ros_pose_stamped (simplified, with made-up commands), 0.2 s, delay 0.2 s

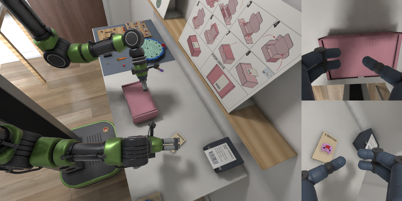R 507 -291 125, 85 -4 -52, 45 -46 77, 19, tips 0 -19 129, 12 18 130, -12 18 130. L 481 23 130, 12 -2 -99, -13 -99 0, 35, tips 0 27 129, 12 -26 130, -12 -26 131. Base. Camera 346 -415 723, 20 49 -85, 95 -32 3
right_pose: {position: {x: 0.5069, y: -0.2913, z: 0.1252}, orientation: {x: 0.749, y: 0.446, z: 0.408, w: 0.270}}
right_gripper: {position: 0.0195}
right_thumb: {thumb_x: 0.0000, thumb_y: -0.0188, thumb_z: 0.1293}
right_index: {index_x: 0.0115, index_y: 0.0179, index_z: 0.1304}
right_middle: {middle_x: -0.0115, middle_y: 0.0177, middle_z: 0.1304}
left_pose: {position: {x: 0.4805, y: 0.0235, z: 0.1302}, orientation: {x: 0.996, y: -0.065, z: 0.061, w: 0.004}}
left_gripper: {position: 0.0354}
left_thumb: {thumb_x: 0.0000, thumb_y: 0.0268, thumb_z: 0.1294}
left_index: {index_x: 0.0115, index_y: -0.0259, index_z: 0.1304}
left_middle: {middle_x: -0.0115, middle_y: -0.0256, middle_z: 0.1306}
base: {forward: 0.0000, left: 0.0000, turn_left: 0.000}

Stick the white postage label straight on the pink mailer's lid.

right_pose: {position: {x: 0.5540, y: -0.3646, z: 0.1214}, orientation: {x: 0.645, y: 0.529, z: 0.414, w: 0.365}}
right_gripper: {position: 0.0199}
right_thumb: {thumb_x: 0.0000, thumb_y: -0.0190, thumb_z: 0.1294}
right_index: {index_x: 0.0115, index_y: 0.0182, index_z: 0.1305}
right_middle: {middle_x: -0.0115, middle_y: 0.0179, middle_z: 0.1305}
left_pose: {position: {x: 0.4833, y: 0.0392, z: 0.1367}, orientation: {x: 0.995, y: -0.068, z: 0.077, w: 0.006}}
left_gripper: {position: 0.0356}
left_thumb: {thumb_x: 0.0000, thumb_y: 0.0270, thumb_z: 0.1295}
left_index: {index_x: 0.0115, index_y: -0.0260, index_z: 0.1305}
left_middle: {middle_x: -0.0115, middle_y: -0.0255, middle_z: 0.1306}
base: {forward: -0.0001, left: 0.0001, turn_left: 0.000}
